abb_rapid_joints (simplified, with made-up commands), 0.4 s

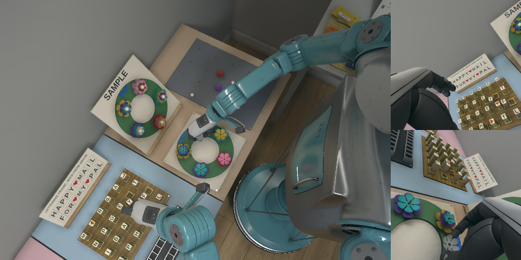R joints 31 24 -55 104 22 -64 24, 437 -50 65, 0 1 -100, 82 57 0, 12, tips 15 28 124, 16 66 125, 7 43 71. L joints 64 57 -51 124 52 -90 55, 473 250 303, 0 0 -100, -100 0 0, 96, tips 15 12 123, 21 -106 124, 4 -106 125. Torso joints 390. Base. Camera 344 286 1092, 11 -33 -94, -97 -25 -2
T_ROB_R: MoveAbsJ [31.1,24.5,-54.6,103.7,22.4,-64.4,23.6], v10, fine, tool0;
T_ROB_R: g_MoveTo 11.9;
T_ROB_R: Set_thumb [15.1,27.7,123.8];
T_ROB_R: Set_index [15.6,66.0,125.0];
T_ROB_R: Set_middle [6.8,43.3,70.5];
T_ROB_L: MoveAbsJ [64.0,56.5,-50.9,123.7,51.9,-89.7,55.0], v10, fine, tool0;
T_ROB_L: g_MoveTo 96.0;
T_ROB_L: Set_thumb [15.2,12.0,123.1];
T_ROB_L: Set_index [21.2,-105.7,124.2];
T_ROB_L: Set_middle [4.1,-106.2,125.3];
Set_torso [390.1];
Set_base [0.0,0.0,0.0];

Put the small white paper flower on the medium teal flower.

T_ROB_R: MoveAbsJ [33.2,13.8,-60.4,98.3,20.0,-65.4,20.6], v300, fine, tool0;
T_ROB_R: g_MoveTo 8.9;
T_ROB_R: Set_thumb [15.1,29.8,123.4];
T_ROB_R: Set_index [15.8,64.0,124.6];
T_ROB_R: Set_middle [6.7,43.3,70.4];
